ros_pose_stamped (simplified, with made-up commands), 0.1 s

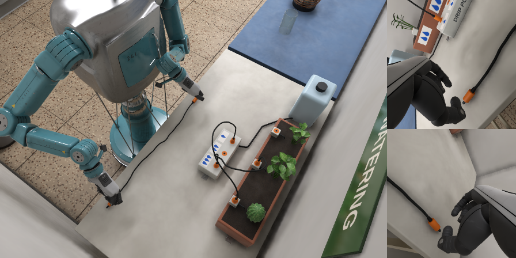R 381 -476 887, 1 -36 -93, 100 2 0, 14, tips 17 27 106, 17 67 108, 6 43 74. L 345 94 886, -1 35 -94, -100 -2 0, 14, tips 18 -27 107, 17 -67 108, 6 -44 74. Base. Camera 773 -510 1914, -28 39 -88, 79 61 2
right_pose: {position: {x: 0.3814, y: -0.4758, z: 0.8873}, orientation: {x: 0.688, y: 0.701, z: -0.129, w: 0.132}}
right_gripper: {position: 0.0136}
right_thumb: {thumb_x: 0.0170, thumb_y: 0.0265, thumb_z: 0.1061}
right_index: {index_x: 0.0173, index_y: 0.0670, index_z: 0.1077}
right_middle: {middle_x: 0.0060, middle_y: 0.0432, middle_z: 0.0743}
left_pose: {position: {x: 0.3449, y: 0.0935, z: 0.8865}, orientation: {x: -0.704, y: 0.688, z: 0.127, w: 0.125}}
left_gripper: {position: 0.0138}
left_thumb: {thumb_x: 0.0176, thumb_y: -0.0266, thumb_z: 0.1066}
left_index: {index_x: 0.0175, index_y: -0.0670, index_z: 0.1077}
left_middle: {middle_x: 0.0064, middle_y: -0.0438, middle_z: 0.0741}
base: {forward: 0.0000, left: 0.0000, turn_left: 0.000}

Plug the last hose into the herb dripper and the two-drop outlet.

right_pose: {position: {x: 0.3814, y: -0.4760, z: 0.8869}, orientation: {x: 0.689, y: 0.701, z: -0.131, w: 0.131}}
right_gripper: {position: 0.0137}
right_thumb: {thumb_x: 0.0177, thumb_y: 0.0264, thumb_z: 0.1060}
right_index: {index_x: 0.0173, index_y: 0.0667, index_z: 0.1077}
right_middle: {middle_x: 0.0059, middle_y: 0.0433, middle_z: 0.0746}
left_pose: {position: {x: 0.3443, y: 0.0932, z: 0.8861}, orientation: {x: -0.704, y: 0.687, z: 0.127, w: 0.125}}
left_gripper: {position: 0.0135}
left_thumb: {thumb_x: 0.0175, thumb_y: -0.0267, thumb_z: 0.1066}
left_index: {index_x: 0.0171, index_y: -0.0670, index_z: 0.1075}
left_middle: {middle_x: 0.0064, middle_y: -0.0438, middle_z: 0.0742}
base: {forward: -0.0001, left: 0.0000, turn_left: 0.000}
